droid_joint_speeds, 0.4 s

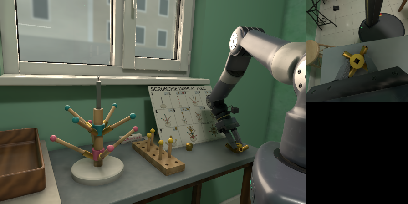R joints 57 78 53 -21 80 -27, 252 -441 32, -56 22 -80, 36 93 0, 43. Torso joints 528. Camera 178 499 357, 47 -87 -17, -87 -48 5

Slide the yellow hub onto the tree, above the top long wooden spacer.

[-0.06, -0.24, 0.16, 0.08, 0.08, 0.06, 0.70, 0.000]
